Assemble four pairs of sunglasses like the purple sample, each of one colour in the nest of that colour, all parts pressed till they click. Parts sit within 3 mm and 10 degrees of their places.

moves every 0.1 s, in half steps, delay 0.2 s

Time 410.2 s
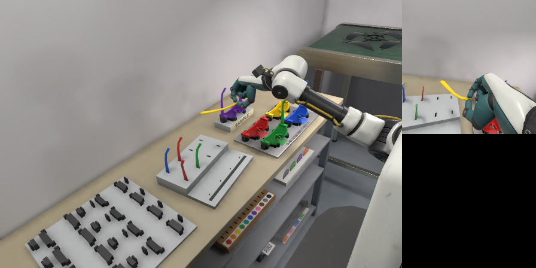C534 R523621461452588502459475588000t517536606i519555608m507544568r490542560l479540554e612616388

R498612499
R498600499
R499574497t501502499l500500501
R500548496t501503499i500497499
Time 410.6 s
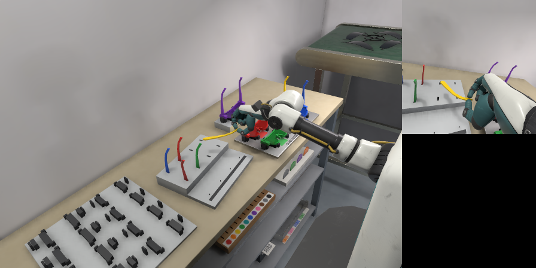C534 R523647460452588502459475588000t517536606i519555608m507544568r490542560l479540554e609625378

R499526497t501502499m500500499r500500499l500500499
R499516497i500498499l500500499
R500514500m499500500
R499514497m500500501r500500501l500500501
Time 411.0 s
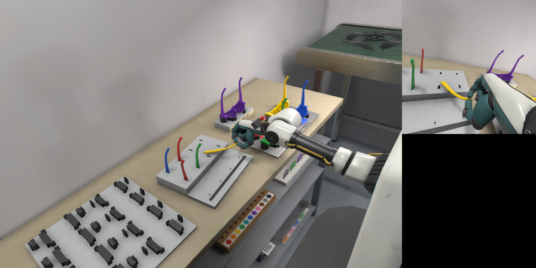C534 R523659460452588502459475588000t518536606i519555608m507544567r490542560l479540555e605628374

R499512497
R499514497
R498512499
R498512499
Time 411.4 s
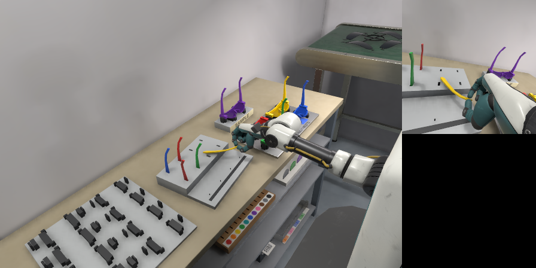C534 R523663460452588502459475588000t518536606i519555608m507544568r490542560l478540554e604629373

hold
hold
R499496497
hold
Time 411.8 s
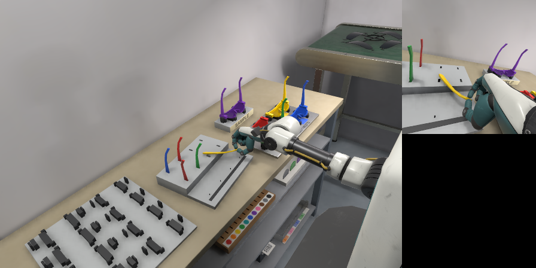C534 R523666460452588502459475588000t518537606i519555608m507544568r490542561l478540555e603629373

hold
R496496502
R492496505
R489496507
R490498506
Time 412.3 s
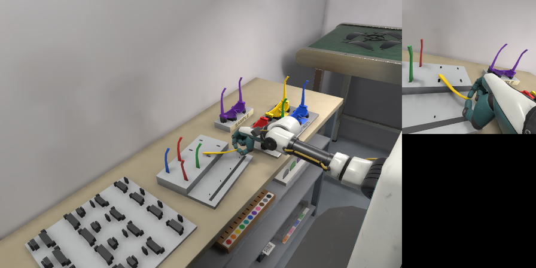C534 R523666461452588502459475588000t518537605i519555608m507544568r490542561l478540555e603629373

R493498503
Rt500501500i501497498l501500500
hold
hold
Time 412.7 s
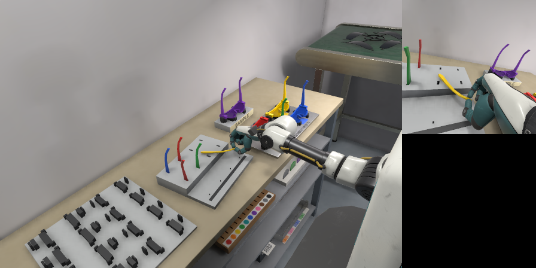C534 R521666462452588502459475588000t518537605i519555608m507544568r490542561l478540555e600629374

hold
Rt500501500i500499499
Rt500500499i499500500
Rt500498500i500502500
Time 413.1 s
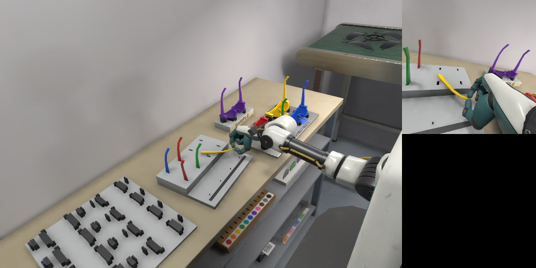C534 R521666462452588502459475588000t518536606i519555608m507544568r490542561l479540555e600629374

Rt500495500i500504500
Rt499490501i499511500m500500502r500500501l500500501
Rt500492502m500499504r500499503l500500502
Rt500496501m500500505r500498503
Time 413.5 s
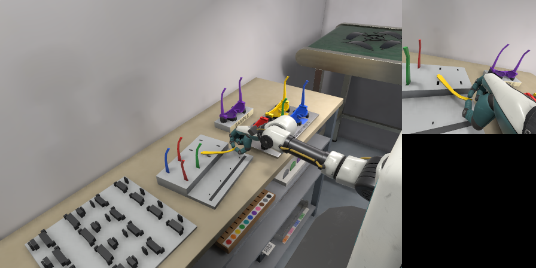C534 R521666462452588502459475588001t518535606i519557608m507544568r490542561l479540555e600629374

Rt500499500r500499503l500500502
Rm499500502r500500502l500500502
Rm499500501r500500502
Rm500500501
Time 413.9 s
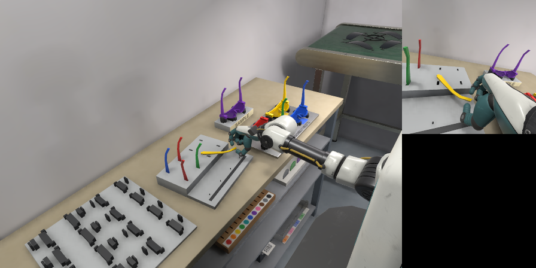C534 R521666462452588502459475588013t518527607i518566608m507544573r490540564l478540557e600629374

Rm500500501l500499501
R499488497
R499476497
R501464498l501500501
R501452498
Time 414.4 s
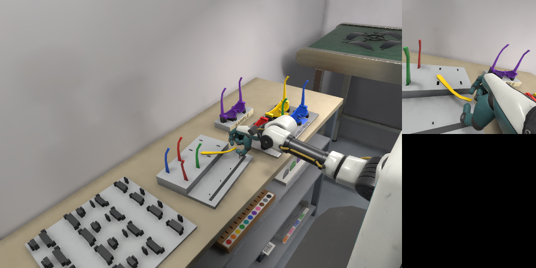C534 R521666462452588502459475588013t518527606i518567608m506544574r490540566l478539559e600629374

R499444497
R499442497
R499444497
R499448497
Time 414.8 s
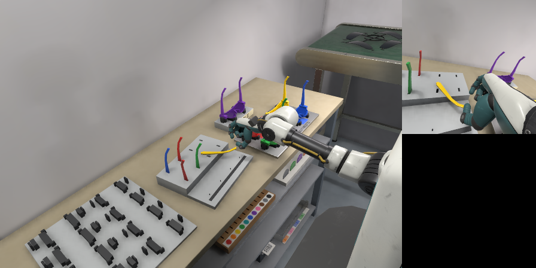C534 R521656462452588502459475588013t518527606i518567608m506544574r490540566l479539560e603628376

R499462497
hold
hold
hold
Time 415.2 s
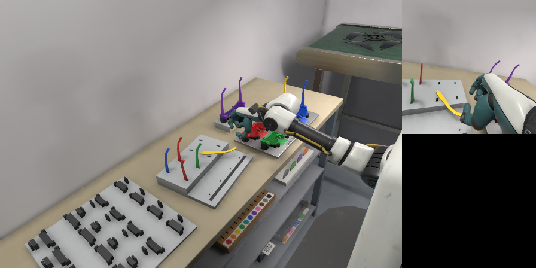C534 R521646462452588502459475588013t518527606i518567608m506544574r490540566l479539560e605625379

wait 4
Rt500497504i499504506
Rt500487514i497516515
Rt499474517i497530516
Rt500469512i499532508
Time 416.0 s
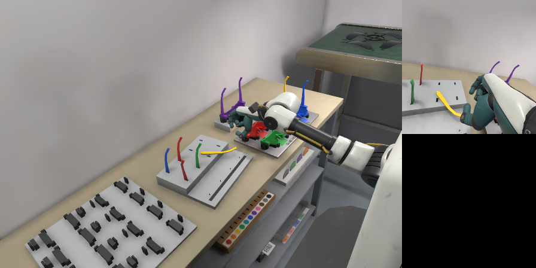C534 R521646462452588502459475588014t518526607i517568609m506544574r490540566l479539560e605625379

Rt499474504
Rt498485499i501509498
hold
hold
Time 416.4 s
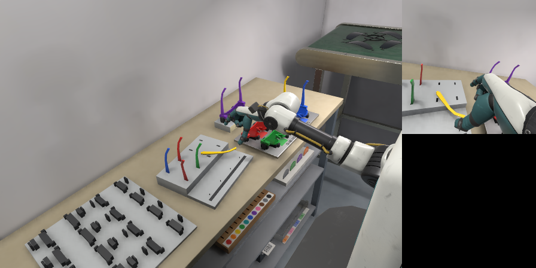C534 R521646462452588502459475588064t517494624i515603624m506544574r490540566l479539560e605625379

hold
R498494496491510504500t500504501i500497502
R496494495481522505500t500517501i500481502
R495494492476526505500
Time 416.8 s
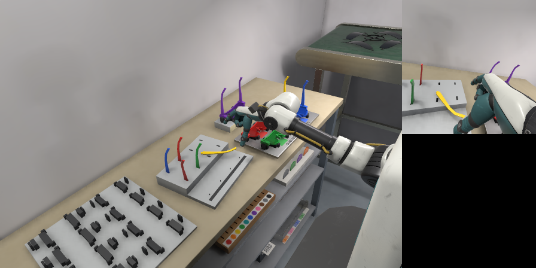C534 R521646462452588502459475588072t515488623i515605623m506544574r490540566l479539560e605625379

R495496492475524506500t500513500
R497496493475524506500t500513500i500489500
R497496493476524505500t500515500i500487500
R495496492476524505500t500515500i500488500
